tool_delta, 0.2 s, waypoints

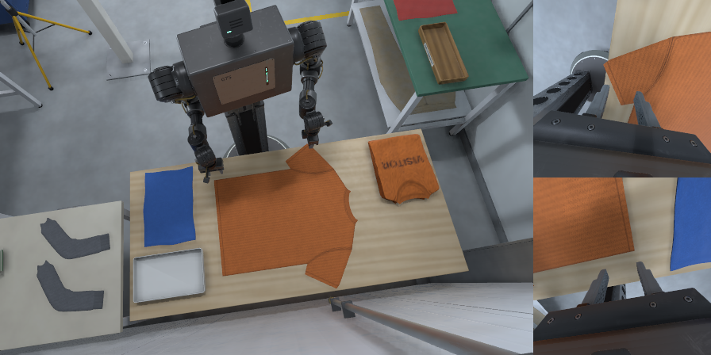R -321 1438 518, 0 100 0, -99 0 -14, 50. L 147 1438 673, 0 100 0, 14 0 -99, 44. Base. Camera 1590, -5 95 32, 100 5 0

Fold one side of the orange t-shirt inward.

R500500504 L500500505
